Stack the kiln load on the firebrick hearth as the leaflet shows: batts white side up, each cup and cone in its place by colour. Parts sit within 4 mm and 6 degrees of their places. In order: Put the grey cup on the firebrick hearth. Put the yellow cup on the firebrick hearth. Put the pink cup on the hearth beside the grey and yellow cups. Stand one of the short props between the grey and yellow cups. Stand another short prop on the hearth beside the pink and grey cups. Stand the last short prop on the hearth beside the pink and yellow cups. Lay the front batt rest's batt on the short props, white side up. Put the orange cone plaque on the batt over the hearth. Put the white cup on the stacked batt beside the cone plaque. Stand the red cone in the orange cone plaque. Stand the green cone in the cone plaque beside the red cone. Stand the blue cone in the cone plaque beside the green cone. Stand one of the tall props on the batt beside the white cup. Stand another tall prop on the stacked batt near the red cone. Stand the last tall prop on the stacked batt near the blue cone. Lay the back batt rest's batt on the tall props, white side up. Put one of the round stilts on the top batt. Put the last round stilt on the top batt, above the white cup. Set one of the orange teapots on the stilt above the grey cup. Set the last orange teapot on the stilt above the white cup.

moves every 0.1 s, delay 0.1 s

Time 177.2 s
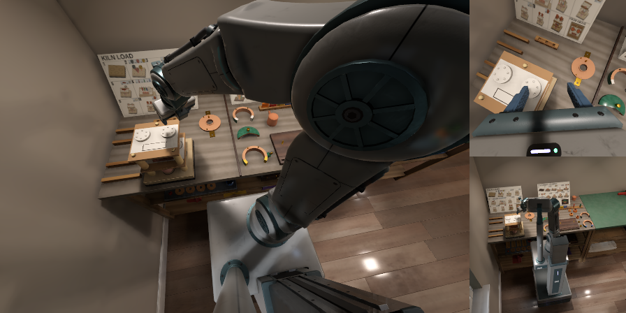C559 R454602359469587539577499564078e530516281

R555520526494500494500
R555520526494500494500
R555521526493500494500
R556521525493500494500
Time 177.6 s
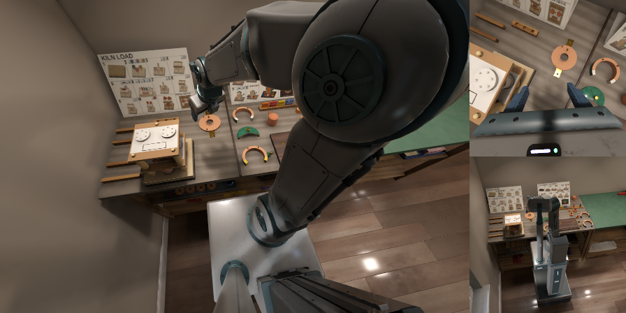C559 R475609369474591532576499564078e530516285

R555520526493500494500
R555520526493499493500
R555520525493499493500
R555520525494500494500
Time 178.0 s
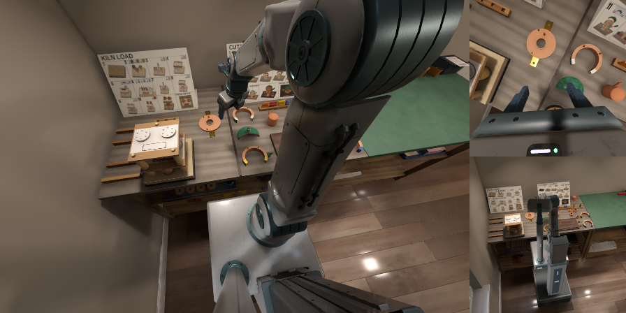C559 R501619381483596521576500565078e531518297

R555520525494501494500
R556520526494500494500
R555520526494500494500
R555520525494500495500
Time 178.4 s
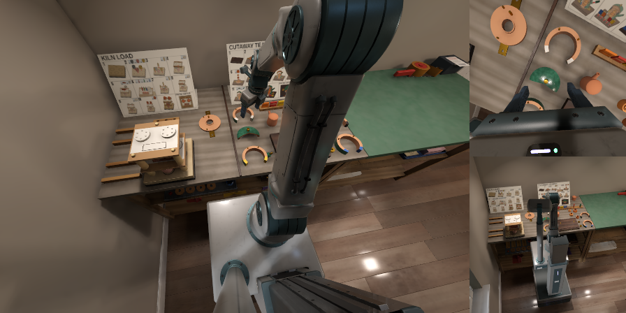C559 R524627392491599511576499565078e533522312

R554520525495500495500
R552521525496500495500
R543522520497500496500
R530522514498500497500
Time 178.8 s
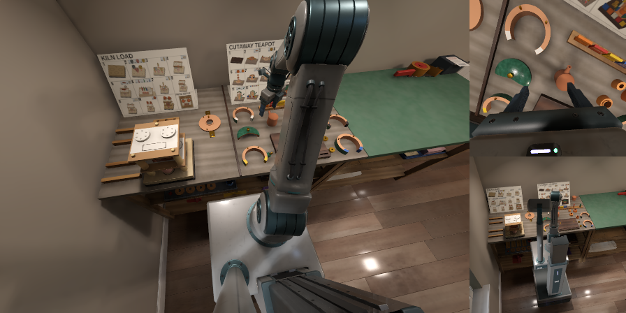C559 R547636402498600503575500566078e539530328

R516517507498500498500
R506510503
R502505501
hold
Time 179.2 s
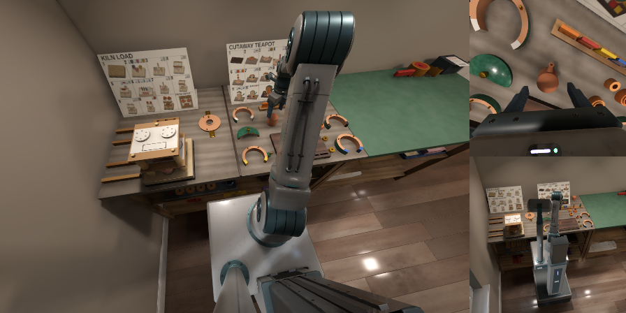C559 R555643406501600500575500566078e542536335

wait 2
R500500500
R500502500
R499511499
R499520499
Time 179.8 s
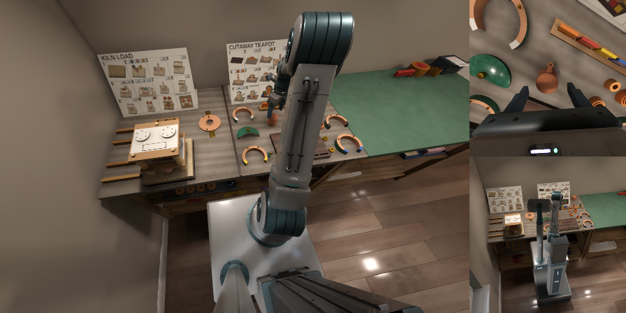C559 R556644406501600500575499566078e542536336

R499523499
R500520500
R500513500
R500508500
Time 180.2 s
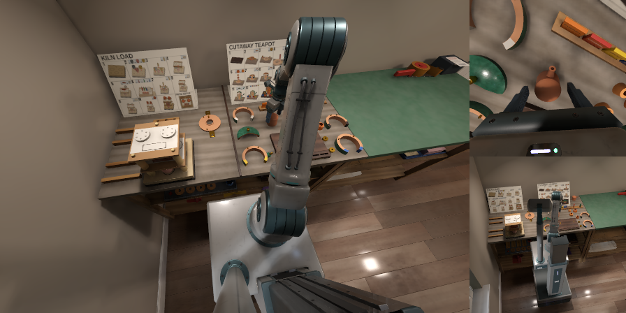C559 R555652406501600500575499566078e542539340

hold
R500501499
R500500500500500500469
hold
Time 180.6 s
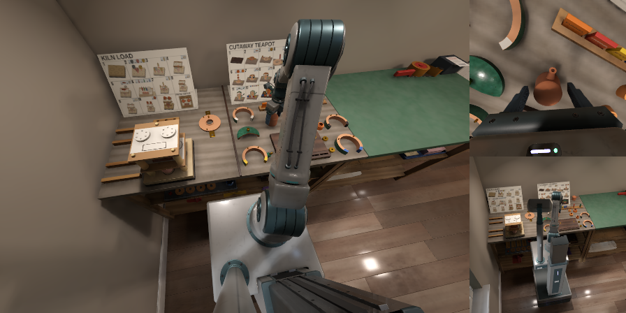C559 R555654406501600500575499566078e543540341

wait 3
R500500500500500500492
hold
hold
R500488500
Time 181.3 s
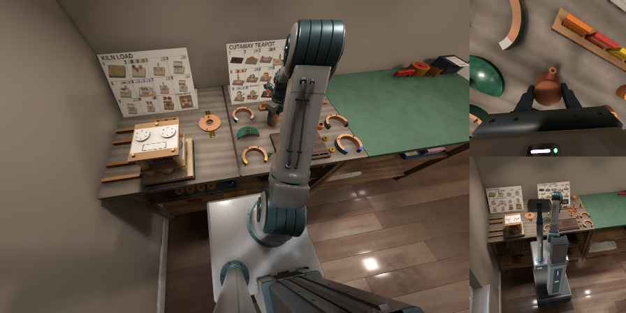C559 R555654406501600500575499566053e543540341

R498476499500501501500
R485468493500504500500
R470468487500509500500
R457470482500513500500
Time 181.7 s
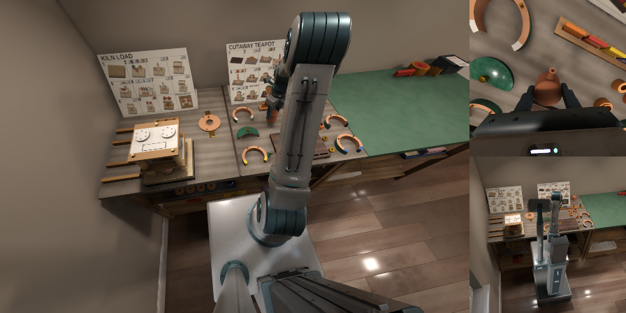C559 R551645404501600500578500562053e541536336

R451472478500515500500
R448474477500517500500
R446475477499518500500
R446477477499520501500
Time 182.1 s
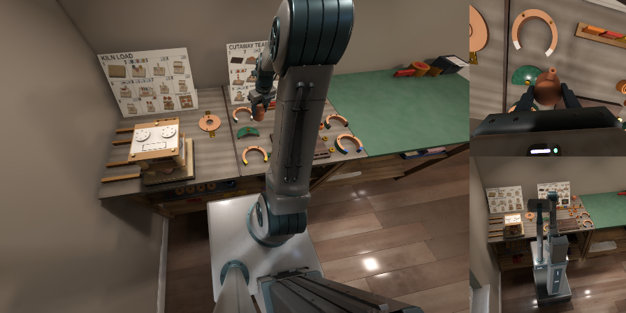C559 R531633395501600501591499542053e531528324

R447478477500521501500
R447478477500522500500
R446477477499523500500
R446477477499524500500
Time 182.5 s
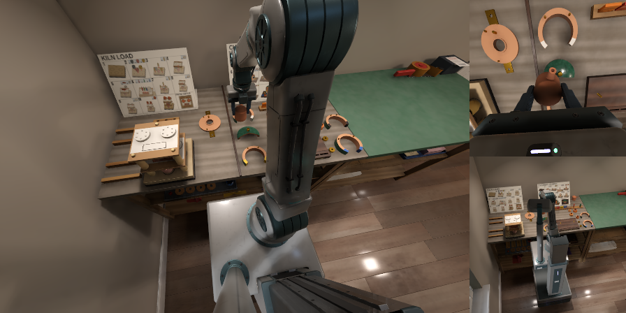C559 R508624386501600501599499512053e524523312

R447477477500524501500
R447478477500524501500
R446478477500524501500
R446478477500524500500
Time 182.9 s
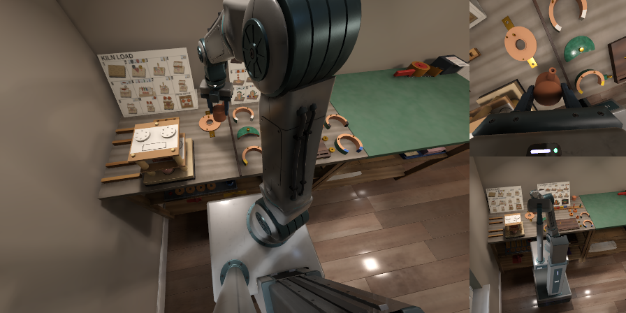C559 R488615377500600500598500482053e520521305

R446477477500524500500
R447478477500524501500
R447478477499524501500
R446478477499523500500
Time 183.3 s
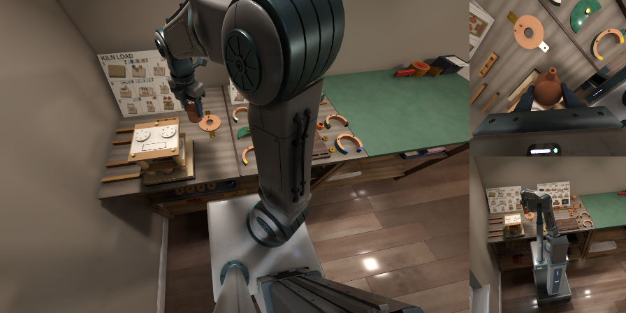C559 R463605366500600501584500445053e515521301

R446479477500521500500
R446481476500520501500
R446484476500519501500
R444490476500518500500
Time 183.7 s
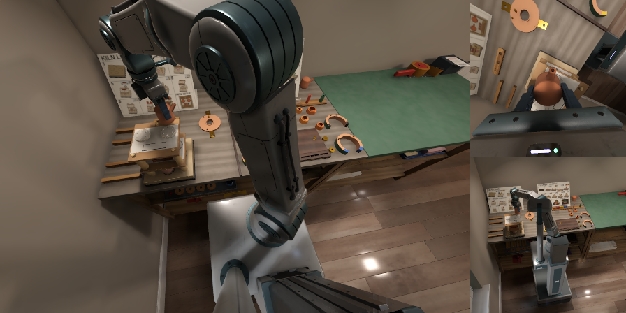C559 R440596356500600500563500422053e507523301

R446498477500516500500
R458510481500512501500
R474518488500509501500
R488517495500506501500
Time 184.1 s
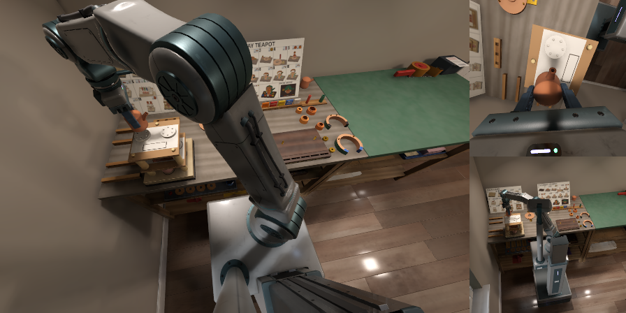C559 R420597347500600500545500411053e495528302

R496511499
R500505499
R501502499500500500500
hold
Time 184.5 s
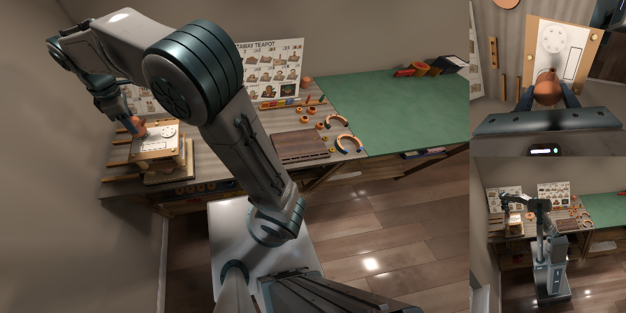C559 R418601347499600500542501409053e492530302

hold
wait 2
R500504501
R499509502
R499509502
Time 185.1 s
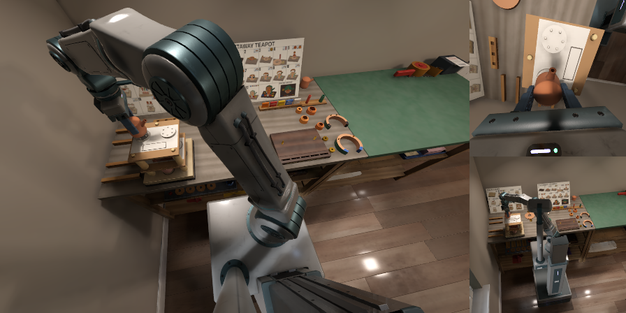C559 R418602347499600500542501409053e492530302

R500505501
hold
R501501500500500499510
hold
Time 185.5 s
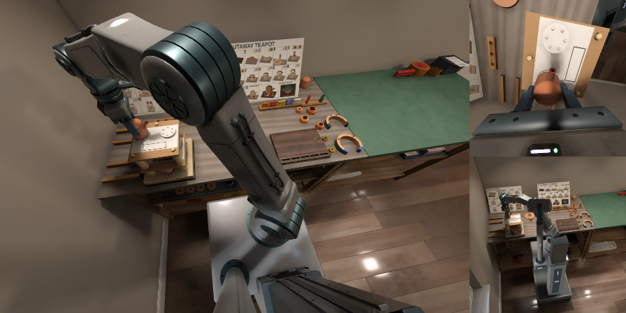C559 R418604347499600500542501409053e491530302

hold
hold
hold
hold
R500491500
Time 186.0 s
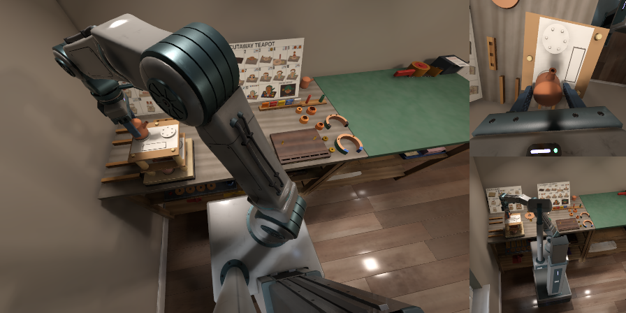C559 R418605347500600500542500409063e490530302

R500482500
R500474500
R500471500
R500471500
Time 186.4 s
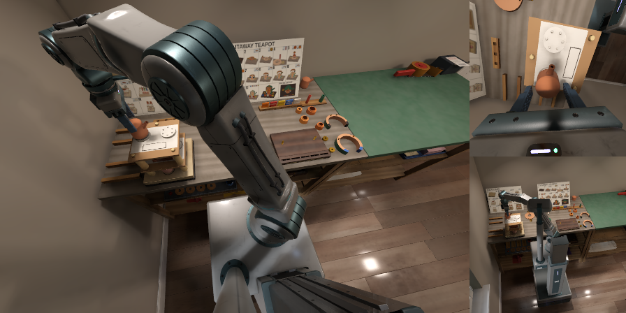C559 R418597347500600500542500409063e491530302

R501475500
R501481500
R500485500
hold
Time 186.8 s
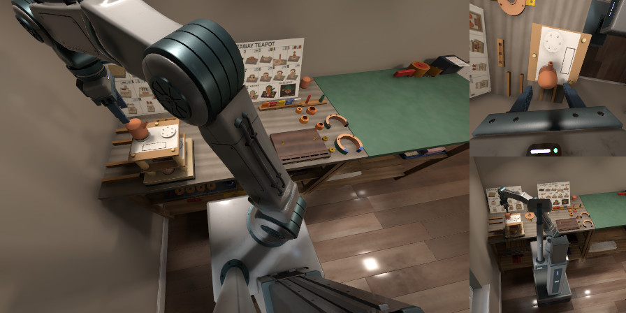C559 R418587347500600500542500409063e492529302

R500497500
hold
hold
hold
B499500503
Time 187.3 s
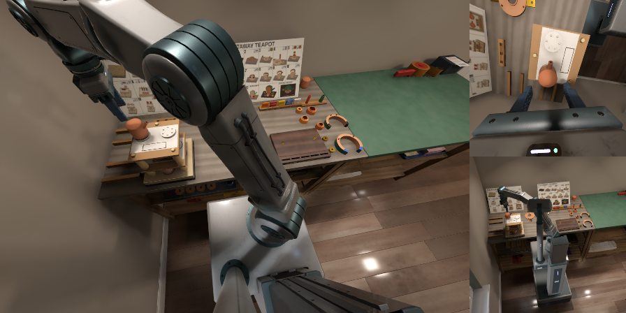C559 R418585347500600500542500409063e492529302

B497500509
B494500516
R500500499 B492500523
B489500530
